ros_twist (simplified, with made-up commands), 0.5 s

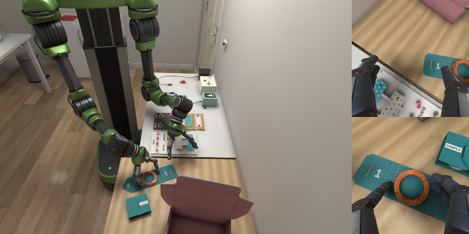R 611 147 784, 49 28 -82, 56 -83 5, 88, tips 0 -53 146, 12 52 146, -12 52 146. L 551 324 860, 54 18 -82, 25 -97 -4, 126, tips 0 75 145, 12 -74 147, -12 -73 147. Base. Camera 1163 118 1692, -71 19 -68, 23 97 3

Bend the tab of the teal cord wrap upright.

right_twist: {linear: {x: 0.004, y: -0.013, z: 0.066}, angular: {x: 0.01, y: 0.06, z: -0.03}}
right_gripper: {position: 0.045}
right_thumb: {thumb_x: 0.000, thumb_y: 0.042, thumb_z: 0.000}
right_index: {index_x: 0.000, index_y: -0.041, index_z: 0.000}
right_middle: {middle_x: 0.000, middle_y: -0.040, middle_z: 0.000}
left_twist: {linear: {x: 0.000, y: -0.003, z: -0.001}, angular: {x: 0.00, y: 0.00, z: 0.00}}
left_gripper: {position: 0.126}
left_thumb: {thumb_x: 0.000, thumb_y: 0.000, thumb_z: 0.000}
left_index: {index_x: 0.000, index_y: 0.000, index_z: 0.000}
left_middle: {middle_x: 0.000, middle_y: 0.000, middle_z: 0.000}
cmd_vel: {linear: {x: 0.000, y: 0.000}, angular: {z: 0.000}}
